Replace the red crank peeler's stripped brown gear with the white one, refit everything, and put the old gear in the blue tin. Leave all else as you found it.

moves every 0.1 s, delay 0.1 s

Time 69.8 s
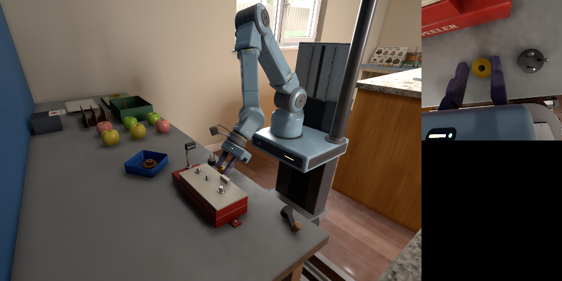C525 R505605414444574463445500583033e534494469

R500500500500500500482
hold
hold
hold
hold
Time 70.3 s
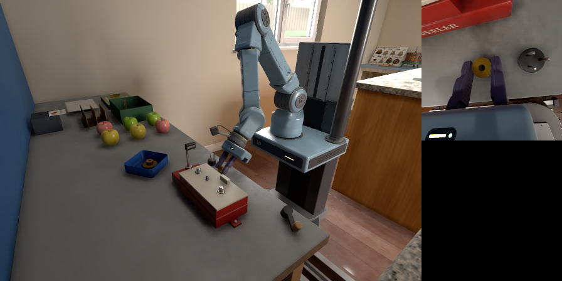C525 R505605414444574463445500583025e535494468

hold
hold
hold
R500490499
R499479496500502500500
R497469487500504500500
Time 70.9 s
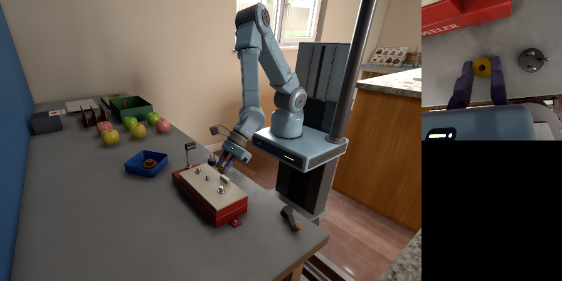C525 R504603413444574463445500583025e536493469

R495466477500506500500
R494468468500508500500e524492489
R493474462500508500500
R491481458500508500500
R492487457500507500500
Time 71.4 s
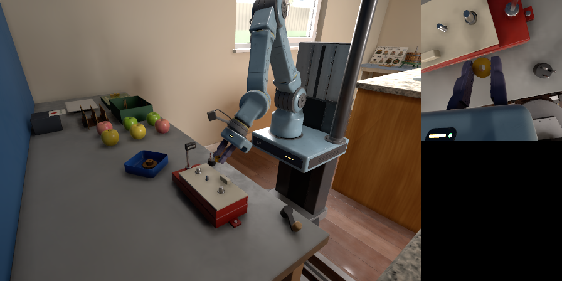C525 R501588400440574470455500589025e548487465

R493496464500506500500
R495502475500504500500
R498502487
hold
hold
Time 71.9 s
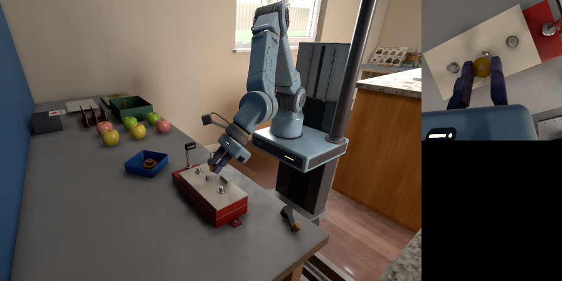C525 R498585384438574476463500593025e548493455

hold
R494500498
R489500497
R488502497
R491503497
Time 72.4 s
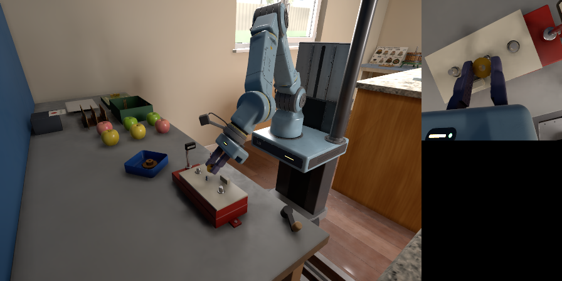C525 R496585383438574475463500593025e546494455

R495504498
R498504499
R500507500
R500510500
R500507500
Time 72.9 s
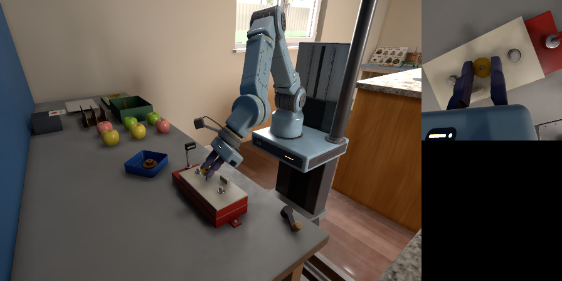C525 R493587382438574475463500593025e544496453

R500503500
hold
hold
R500499500500500500510
R500499500500500500503
R505499501
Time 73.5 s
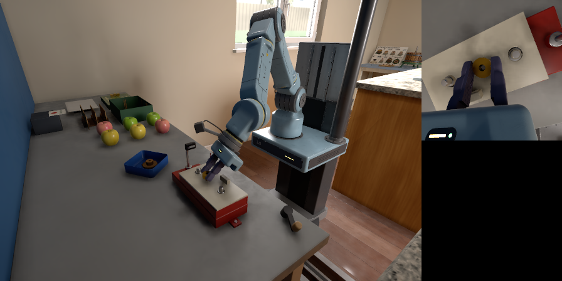C525 R493590382438574475463500593025e544497453

R513499502
R514499505
R506500509
R491500507
R473500496
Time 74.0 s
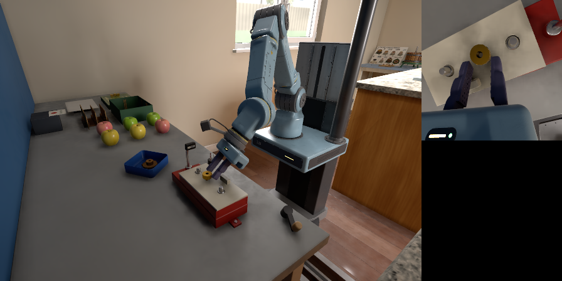C525 R497589385438574475463500593028e547495454

R471500489e482514497
R485501488
R507500494
R527501503
R528500512
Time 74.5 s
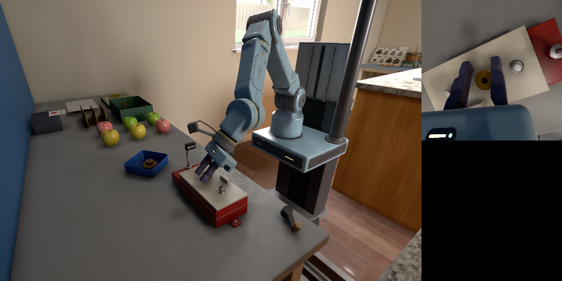C525 R490589381438574476463500593028e542499452

R514500513
R492500507
R473500496
R470500489
R485501488
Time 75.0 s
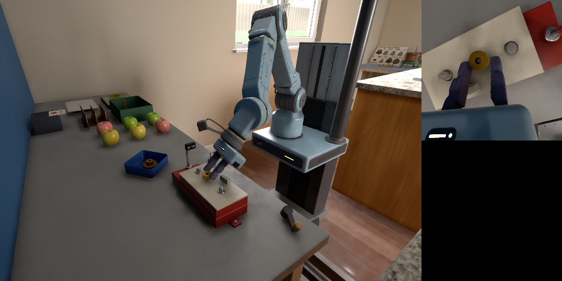C525 R495589384438574475462500593030e544496454

R506500494
R526500503
R528500511e513488505
R515500513
R492500507
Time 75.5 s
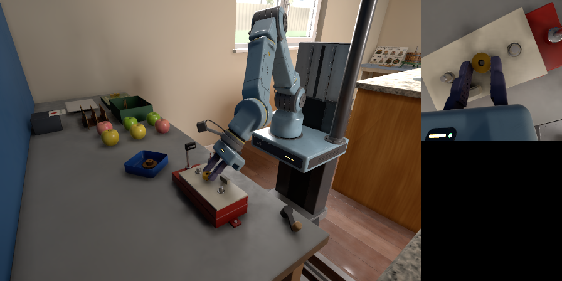C525 R496589383438574476463499593028e546496453

R473500497
R471500490
R485501488
R506500494
R526500503
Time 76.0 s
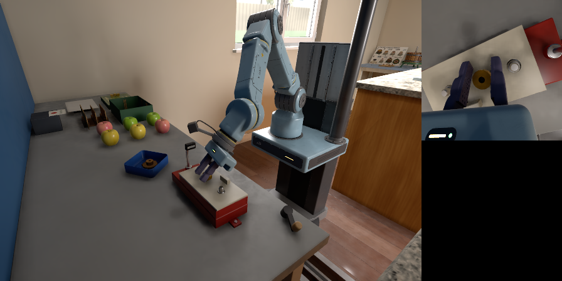C525 R489589381438574475463500593028e542499452

R528500511
R515500513
R492500507
R473500497
R471500489
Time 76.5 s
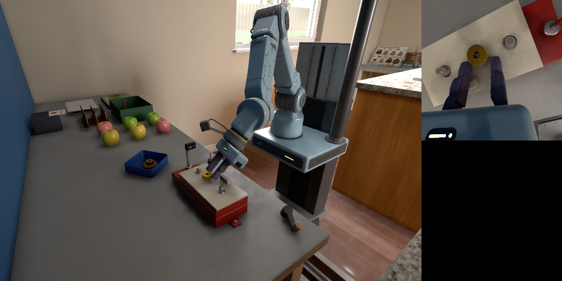C525 R496589385438574475462500593030e546495453

R484501488
R507500494e500502496
R527500503e511492501
R527500511
R515500513
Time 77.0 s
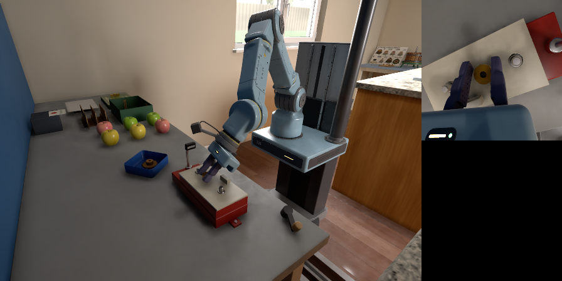C525 R493590382438574476463500593028e544497452

R492500507
R473500497
R471500489
R484500488
R506500494
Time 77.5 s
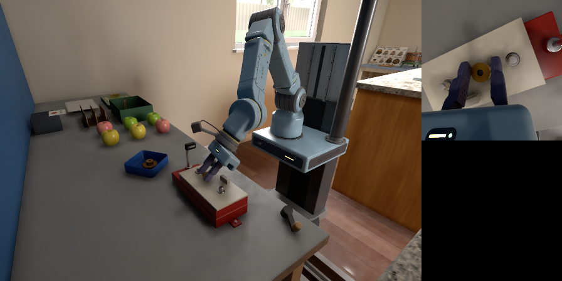C525 R490590382438575475462500593029e543498453

R526500503
R528500511
R515500513
R492500507
R472500497
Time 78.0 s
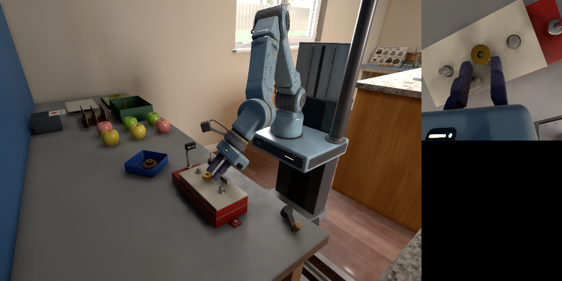C525 R497590384438574475463500593028e547495453

R469500493
R481501498
R493500502
hold
hold
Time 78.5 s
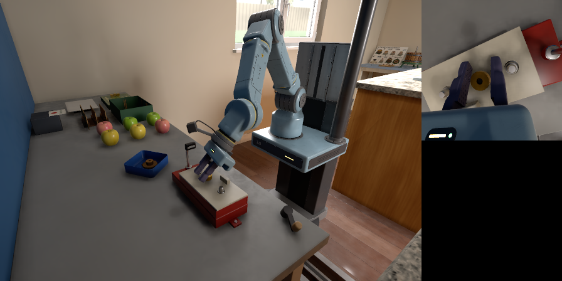C525 R488590382438574475463500593029e543498453

R499500501
R502501495
R507501491
R520501497e507496498
R529500509e513489504
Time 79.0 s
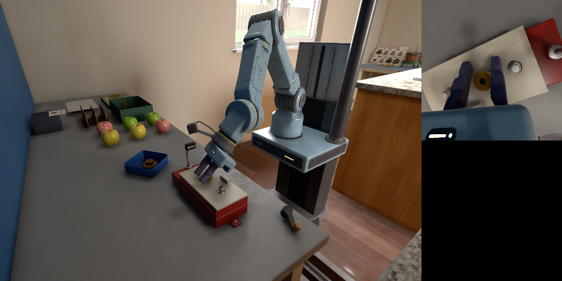C525 R489590381438574475463500593028e543499451

R523499512
R505499511
R482500503
R470501492
R475502488
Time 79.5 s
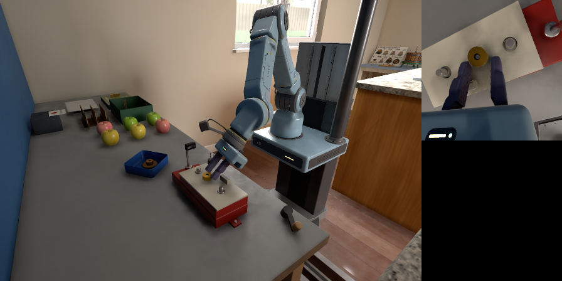C525 R495589384438574475462500593030e546496453

R495501489
R518500498
R530500508
R523500513
R504500511
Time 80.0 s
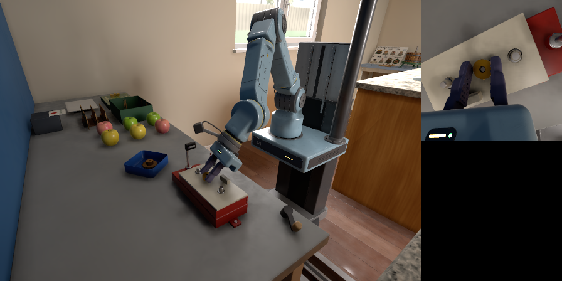C525 R495590383438574476463499593028e546497452

R481501503
R470500492
R476501488
R495501490
R518500498e506497498
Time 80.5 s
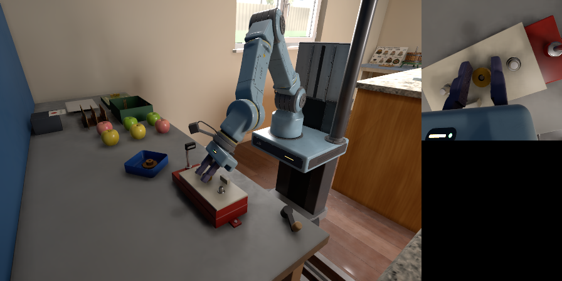C525 R490590382438574475462500593029e543499452

R529500508
R524500512
R506500512
R483500503
R469500492
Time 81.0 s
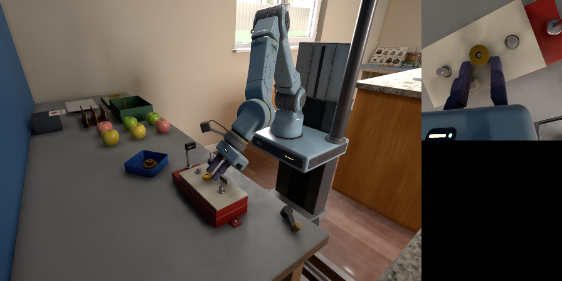C525 R497590385438574475463500593029e547495453

R475501488
R494501490
R518501498
R529500508
R525500513
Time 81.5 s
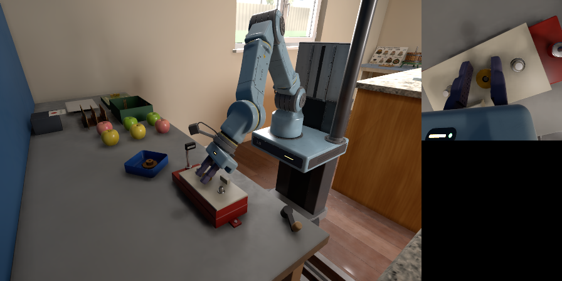C525 R491590381437574476463500593028e544498451

R506499512
R483500503
R470500492
R476501488
R493501490
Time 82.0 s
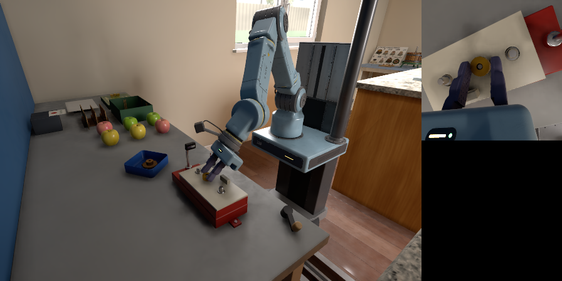C525 R492590382438574475462500592029e545497452

R508501497e501501499
R514500505
R513500506
R505500503500500500487
hold
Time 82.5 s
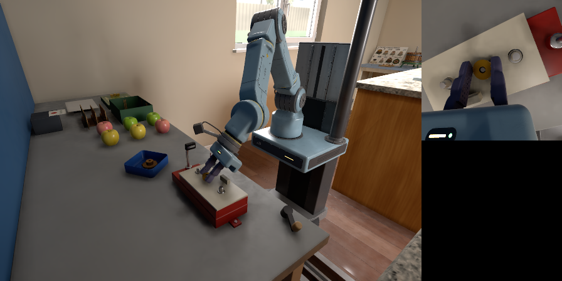C525 R493590382438574475463500593028e545498452

hold
R500499500
hold
hold
R500499500500501500500
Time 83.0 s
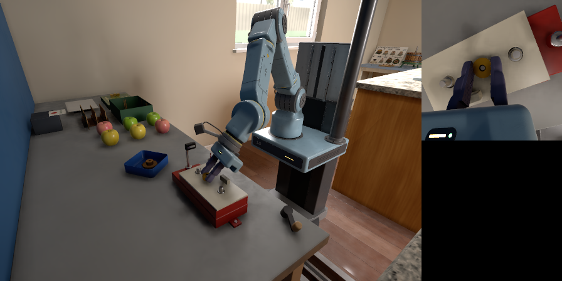C525 R493591382438574475463500593025e545498452

R501499501500506500500
R501499501500511500500
R502500501500515500500
R502500501500516500500
R502500501500516500500
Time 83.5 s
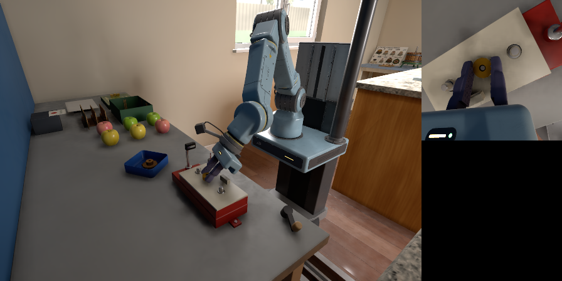C525 R493590382435574483475500597025e547499449

R502500501499516500500
R502500501499515500500
R502500501500513500500
R501500500500508499500
R500500500
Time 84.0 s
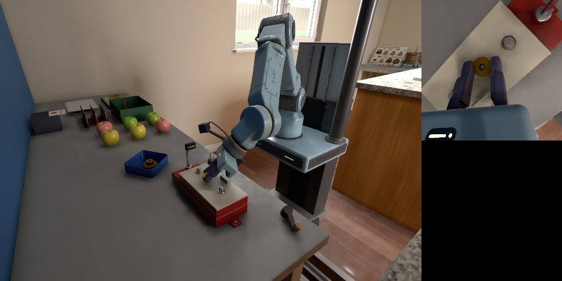C525 R494590383433574501501500600025e550502443

hold
hold
R500500500499501500510
R500500500499501500509
R500500500
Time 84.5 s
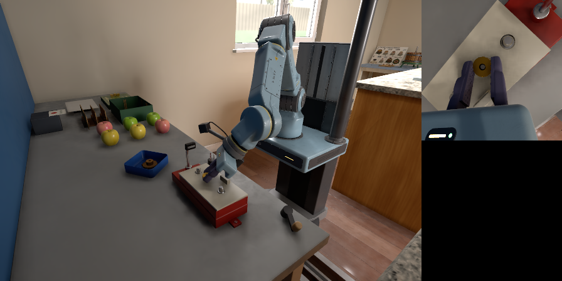C525 R494590383433574502503500600027e550502443

hold
R500495502500499500500
R500486506500497501500
R502480518500493501500
R504479533500488501500
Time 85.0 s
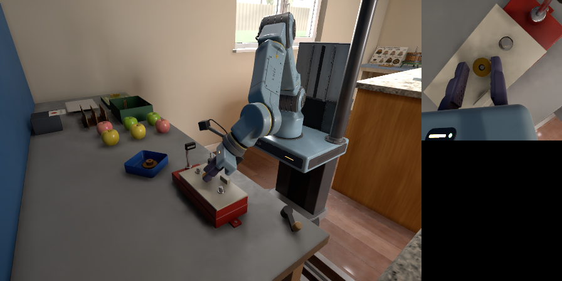C525 R494588384433574501502500600034e550500445

R505483544500484501500e507465543
R506491549500482502500e507468544
R506499547500483502500e506475539
R506505541500484501500e499484535
R505508539500485501500e489489536
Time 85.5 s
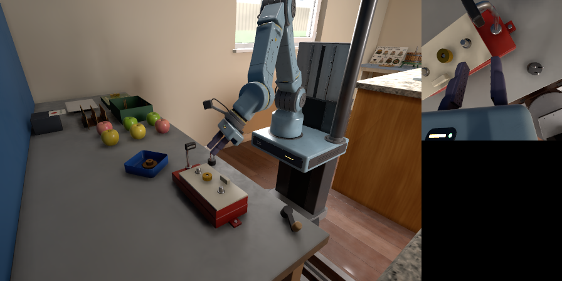C525 R497581406433572482474500597034e554484465

R504511537500486501500e483494534
R504514535500487501500
R504517532500488501500
R504518527500490501500
R503516519499492500500
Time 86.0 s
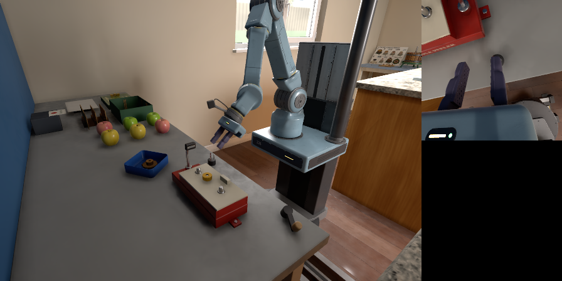C525 R501587426439571465450500587034e547481482

R502509509
hold
R500500499
hold
hold
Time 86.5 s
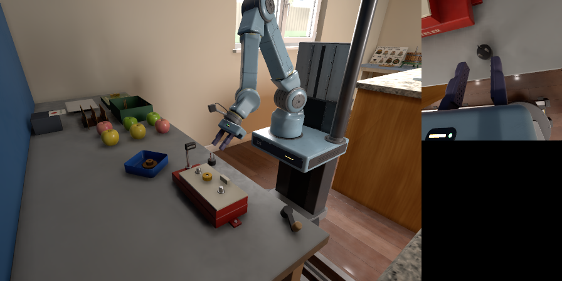C525 R502592431442571460444501583034e542482486

R493506496
R487513492
R485521491e473520491
R488525493500500501500e467525495
R493522495e472522497
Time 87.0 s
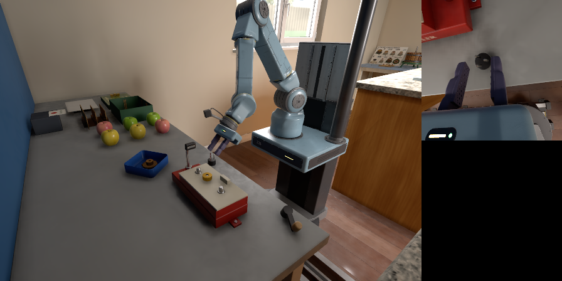C525 R498596429442571461444500583034e535487483

R498515497e483514496
R501508498e492507496
R502503498e499502498
Re501500499
hold
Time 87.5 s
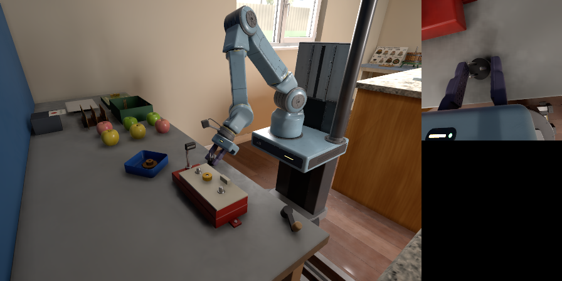C525 R496604426441570461444500583034e526494482

R500500500500500500484
R500500500
hold
hold
hold
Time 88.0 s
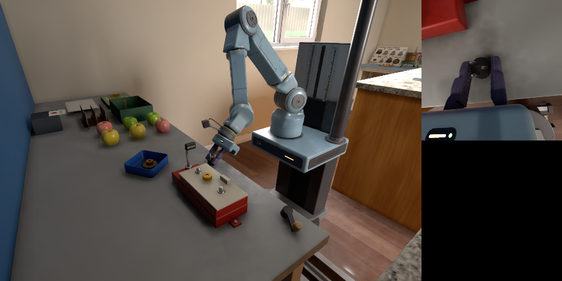C525 R496604426441570460444500583028e527494481

hold
hold
hold
R500491498
R499481494
R498474483
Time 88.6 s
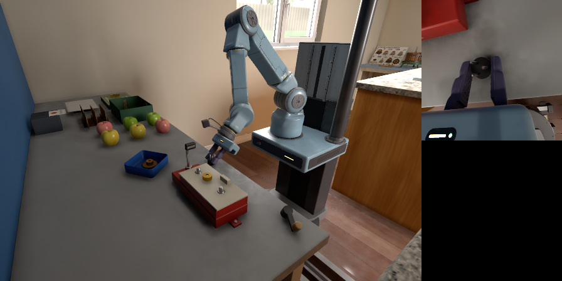C525 R496603426441570460444500583027e528493482

R496471472
R496472463
R496475460
R495480458
R495483459
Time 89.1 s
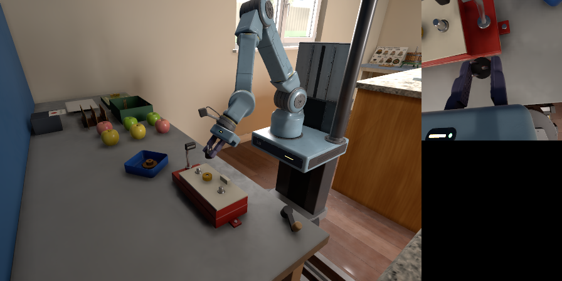C525 R494589411441571461445500583027e540487476

R496491466
R497497474
R498501487
hold
hold
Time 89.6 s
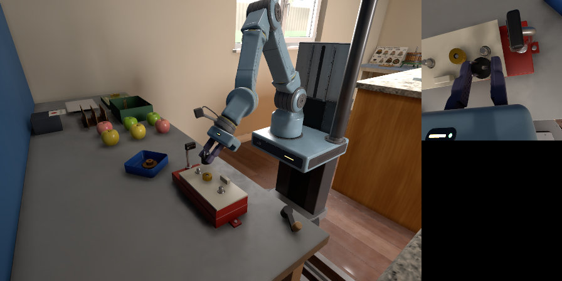C525 R492584395441571461445500583027e543489467

hold
hold
R494500497
R489500493
R487503491
R489504492
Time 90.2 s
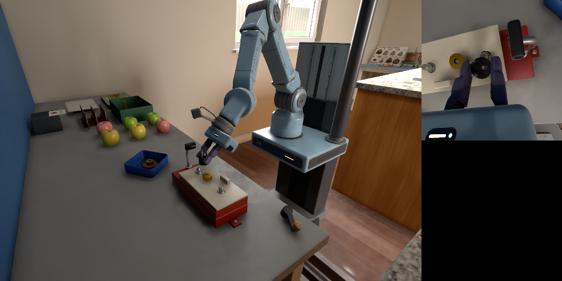C525 R489584394441570461445500583027e542490466

R493504495
R498504498
R500507500
R500510501
R500507500
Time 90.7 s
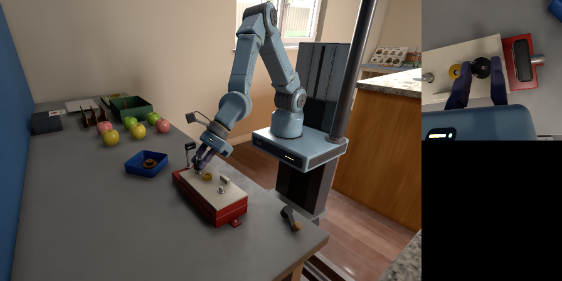C525 R486587391441570461445500583027e540493464

hold
hold
R499507500
R499512500
R498516500
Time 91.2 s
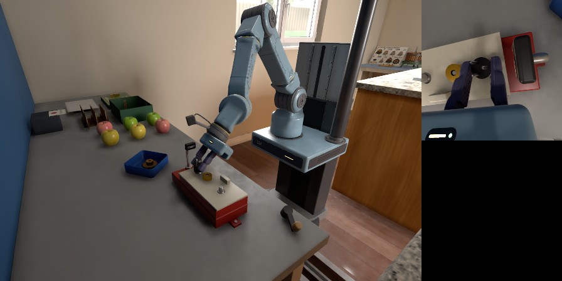C525 R486588391441570460444500583027e538494463

R498517499
R498515500
hold
hold
hold
R499506500
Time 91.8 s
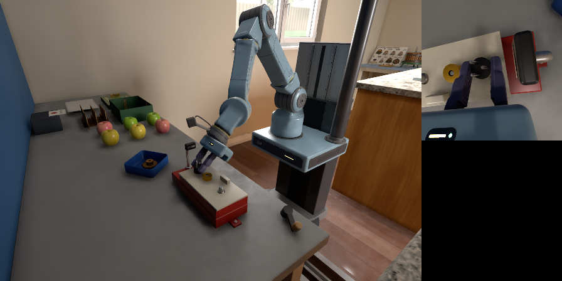C525 R486590391440569459444501583027e537495463

R500499501
R500497501
hold
hold
R500498501500500500510
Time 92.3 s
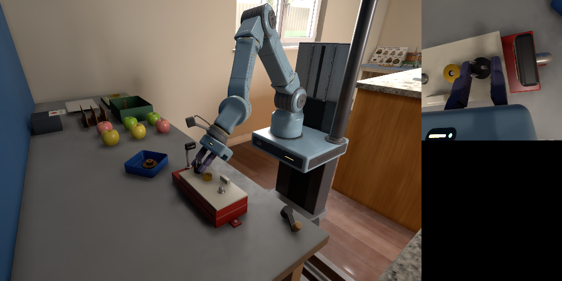C525 R486590391441571461444500583027e538494463

R500498501500500500508
hold
hold
R500499500
R501490501502497499500
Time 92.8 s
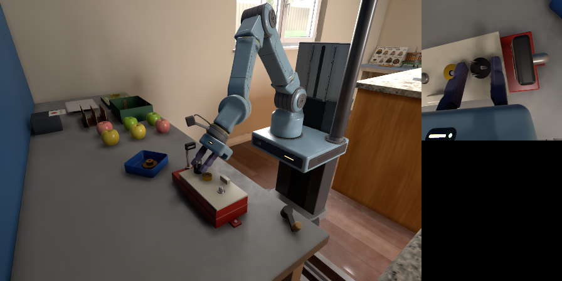C525 R486589391441571461444500583035e539494463

R502480500503494499500
R509476496504491498500
R517480492505489498500e511489508
R524484488506487498497e503493510
R529490486508485497500e498497509
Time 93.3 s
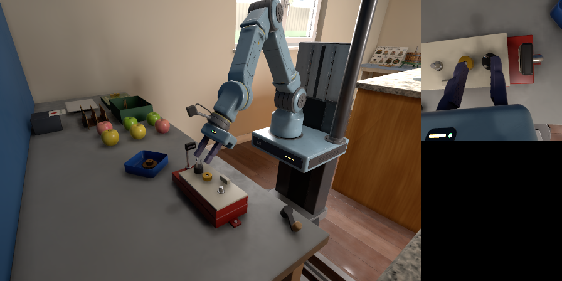C525 R489581390447574459436497577035e544488466

R533496484508484497500e494501506
R535499483508484497500e490504504
R534501484508484497500
R534502484508483497500
R533502485508483497500
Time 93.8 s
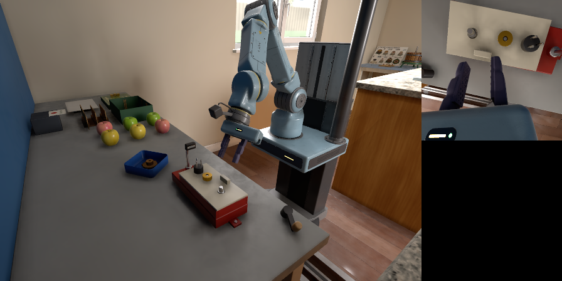C525 R508577381464583457416491553032e541489469

R534502484508484497500
R534504485508484497500
R534507484508484497500
R533511485508484497500
R535516484508484497500
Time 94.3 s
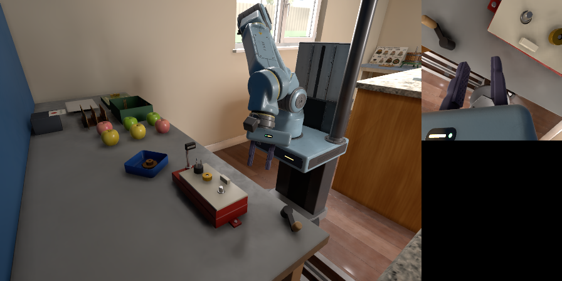C525 R526579373482590462403490523032e535495465

R533519485508485497500
R527519487506488497500
R518515492504492498500
R509508497
hold
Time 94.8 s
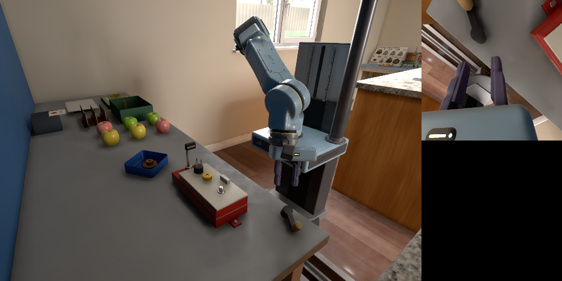C525 R541588366495595470400494498032e532505454

R499500500500500500500
hold
hold
R499508492
R497517484
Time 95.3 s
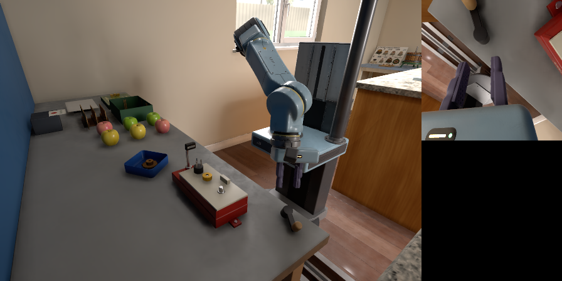C525 R542588366495595470400494497032e532505454

R497527482500499500500
R498530485
R499526490
R501518496
R503508500
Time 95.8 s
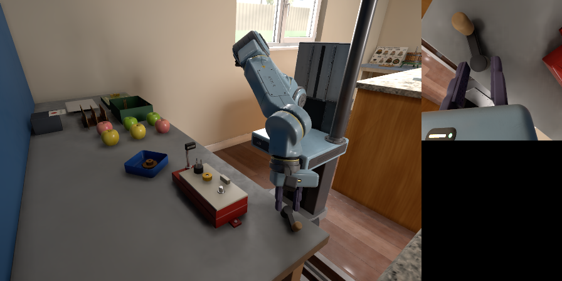C525 R540601358495595471400494496032e531515445

R503503500500499500500
R502500500
hold
R500500500500500500481
hold
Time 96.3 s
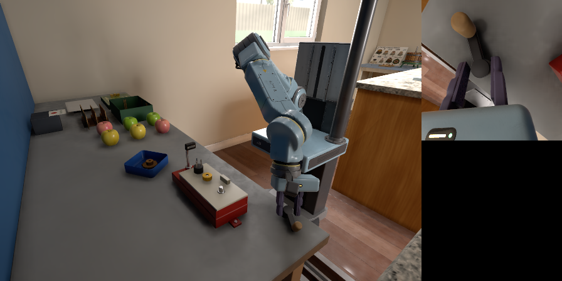C525 R541603358495595470400494496032e531516444

hold
hold
hold
hold
hold
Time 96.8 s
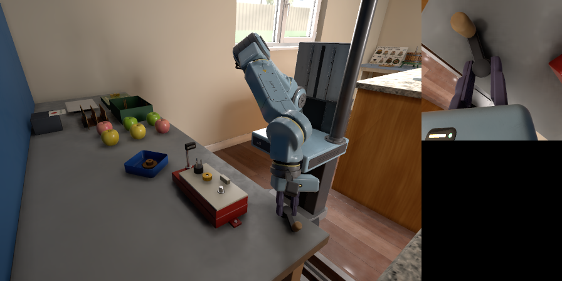C525 R541603358495595470400494496023e531516444

hold
R498489501498499499500
R494477503496497499500
R481470507493493497500
R469469511490490496500
R459474515488489495500
